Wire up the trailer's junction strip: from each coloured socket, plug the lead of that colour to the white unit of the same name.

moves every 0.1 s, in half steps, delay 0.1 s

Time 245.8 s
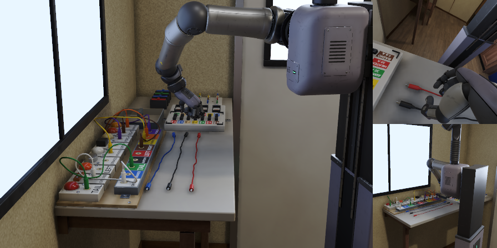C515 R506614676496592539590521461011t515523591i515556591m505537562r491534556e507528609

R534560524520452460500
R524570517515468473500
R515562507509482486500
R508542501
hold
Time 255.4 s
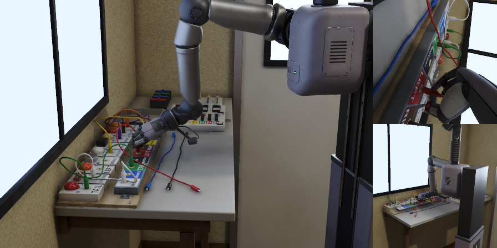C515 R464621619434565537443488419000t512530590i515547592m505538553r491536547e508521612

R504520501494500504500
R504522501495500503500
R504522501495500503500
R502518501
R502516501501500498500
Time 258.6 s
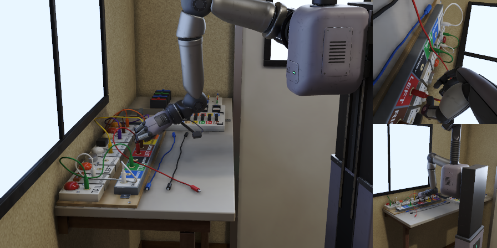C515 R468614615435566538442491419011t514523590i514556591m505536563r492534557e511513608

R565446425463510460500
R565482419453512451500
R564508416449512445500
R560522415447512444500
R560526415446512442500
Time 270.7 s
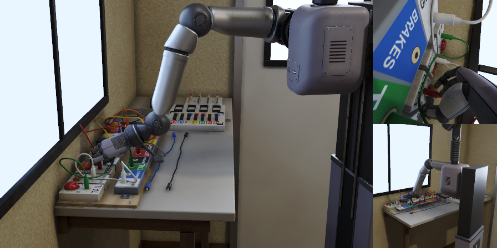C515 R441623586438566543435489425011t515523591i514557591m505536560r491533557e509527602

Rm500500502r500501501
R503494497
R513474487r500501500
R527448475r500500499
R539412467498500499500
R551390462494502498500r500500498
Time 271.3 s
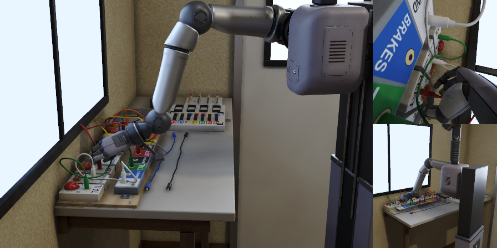C515 R442621585438566543435489425011t515523591i515556591m505536562r491534558e509524601

R563398464478512490500e530392510
R573426470460524480500r500500499
R579466478444532473500
R579496484434536469500
R576514488431538468500
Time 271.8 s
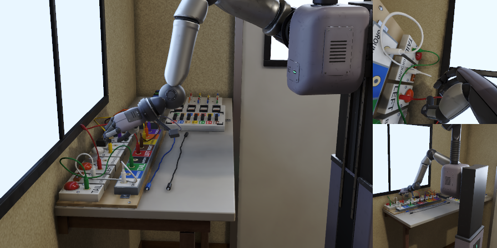C515 R454604578448577536427482434011t515523591i515556591m505536562r491534556e514506603

R575522489431540468500
R575526489431540466500
R575528489431538466500
R575530489431538466500e488552604
R575530491431538468500e492564605
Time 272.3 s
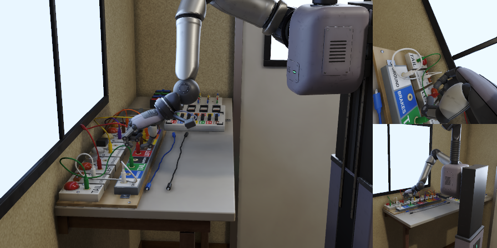C515 R470609575473596506409477465011t515523591i515556591m505536562r491534556e511508619

R575530491431540468500
R575532491431540468500
R571544490434538469500
R564562492439532473500
R547574493458522482500
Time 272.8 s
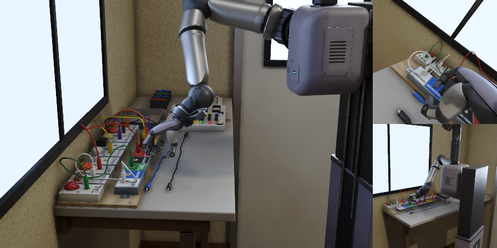C515 R485615572491593465401490499011t515523591i515556591m505536562r491534556e510522638

R528578497474514489500
R513558498
R505534497
hold
hold
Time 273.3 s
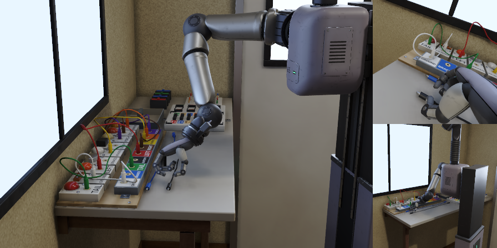C515 R491628571494586449401500511011t515523591i515556591m505536562r491534556e511537643

hold
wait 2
R501514498
R501530496501498498500
R501538496
R501534498
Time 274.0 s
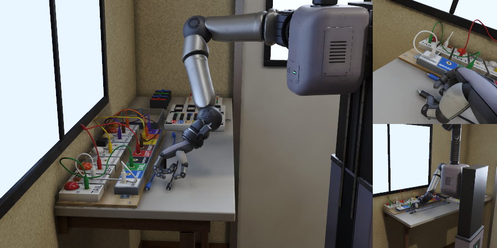C515 R491629571494586449401500511011t515523591i515556591m505536562r491534556e511539642

R503526499
R500516500
hold
R501504498
hold
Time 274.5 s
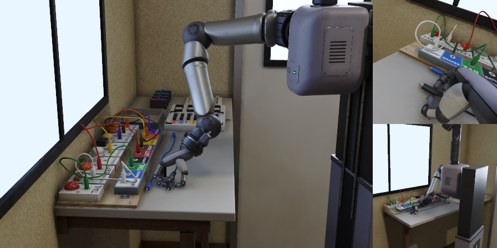C515 R491635571495586449400501510011t515523590i515556591m505536562r491534556e511542640

hold
Rt500501500
hold
Rt500504500i500496500
hold
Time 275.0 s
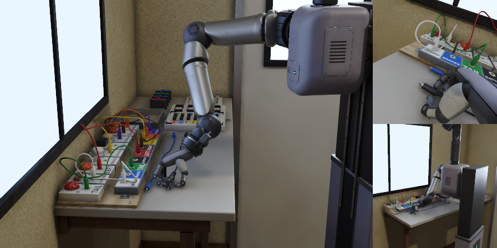C515 R491635571495586449400500510010t515523590i515556591m505536562r491534556e510542640

Rt499504500i500496500
Rt499503500i500496500
Ri500496500
Ri500496500
Rt499497500i500496500
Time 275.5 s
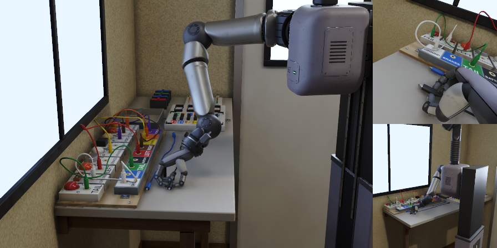C515 R491635571495586449400500510003t515527590i515551591m505536562r491534556e510542640

Rt500500499i501498499
Rt500505497i501494497m500500498r500500498
Rt501510496i502492495m500500497
R503496499t501510496i502492496r500500497
R501472498t500508497i501493497m500500497
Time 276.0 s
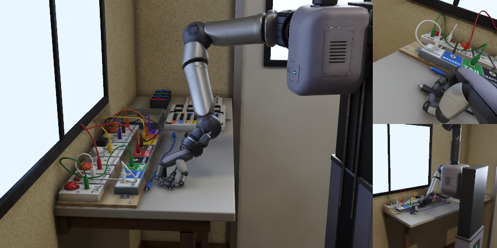C515 R491635571495586449400501510001t515528589i516547590m505536560r492534554e510543640

R500442500t500507498i500494498m500500497r500500498e503460516
R497406503503498503500t500504499i499497499r500500498
R492382510509496505500m500500497r500500498
R480376529524490510500r500500498
R469384549539482517500m500500497r500500498e525368519
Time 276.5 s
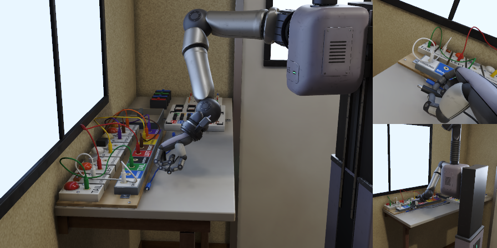C515 R490621572494587451400499509001t514528590i516548591m505536556r492534551e511534643

R456410569552474522500t501505498i501495498r500501498
R447438581561470527500t501506497i501494497m500501498r500501498
R441460588564468528500t501505498i501495498r500501498
R438470591568468529500t500504498i500497498m500501499
R438474591568468529500r500501499
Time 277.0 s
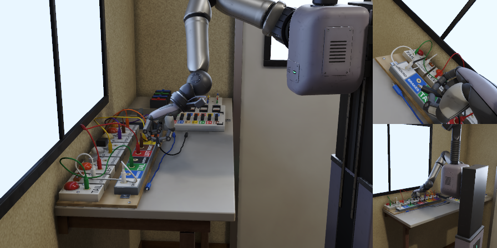C515 R480607587486597482402483488002t515528590i516547591m505537553r492535548e516511644

R437474593568466531500
R440476592568466531500
R440476592568466531500
R440476592570468530500t501504498i501496498
R440476592570468530500e499486472
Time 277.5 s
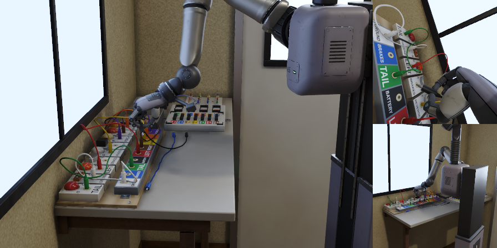C515 R467602606465592519413476457002t514528590i515548591m505538553r491536547e518501638

R440476592570468530500
R440478592568468531500
R440486592568466531500
R440500590564468530500
R447528577555474525500
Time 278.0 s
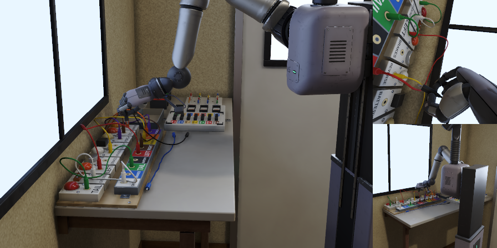C515 R454598625441566546430486430002t515528590i516548591m505538553r491536547e517500634

R456554561542480518500
R470576540526488511500
R479584525
R487580513
R493570508e485572508
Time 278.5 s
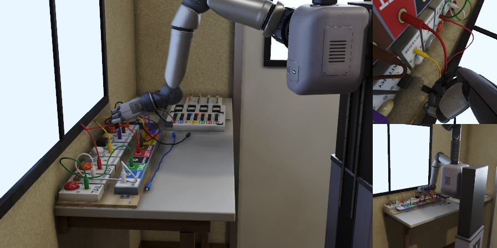C515 R446607636429548552439496421002t515528590i516548591m505538553r491536547e511513631

R496548505
hold
hold
hold
hold
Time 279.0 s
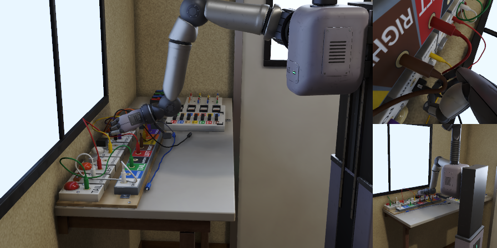C515 R444617637429548552439496420002t515528590i516548591m505538553r491536547e509523632

hold
hold
R500504500494500504500
R500510500491500508500
R500514500491500508500
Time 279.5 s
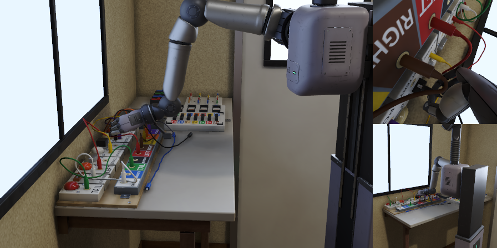C515 R444617637429548551439495421002t515528590i516548591m505538553r491536547e509523632

R502514501
R503512499494500500500
R503510499493498496500
R503508499487498487500
R502506501483496482500
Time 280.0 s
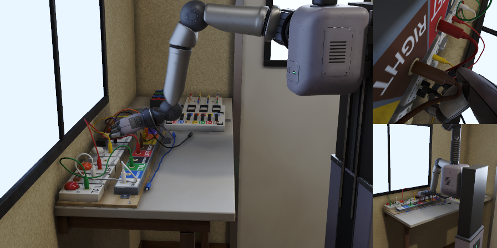C515 R444620637428549549440490421002t515528590i516548591m505538553r491536547e509527634

R502506501480496477500t501506498i501495498
R502504501480496477500t501507498i501494498
R502504501485498482500t502508497i501493497
Rt502508497i501492496
Rt502510496i501490495
